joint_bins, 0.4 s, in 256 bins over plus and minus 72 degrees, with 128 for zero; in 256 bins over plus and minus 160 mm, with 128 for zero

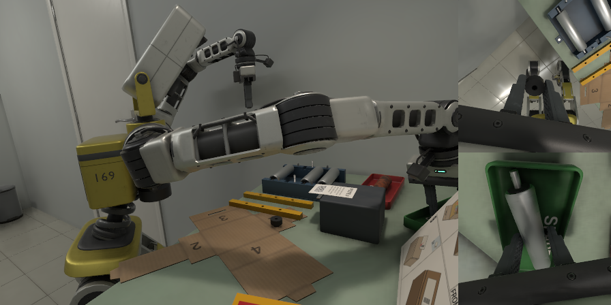R joints 105 37 -118 47 -70 71 -18, 628 -378 25, 23 -1 -97, -41 91 -11, 37. L joints 148 25 -115 88 -39 98 40, 381 111 270, 0 0 -100, -24 -97 0, 26. Torso joints 240. Base. Camera 80 -738 301, 24 95 -21, 96 -26 -9

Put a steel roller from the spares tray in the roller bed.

127 128 128 128 128 127 128 86 128 128 128 128 128 128 128 52 128 128 128 128
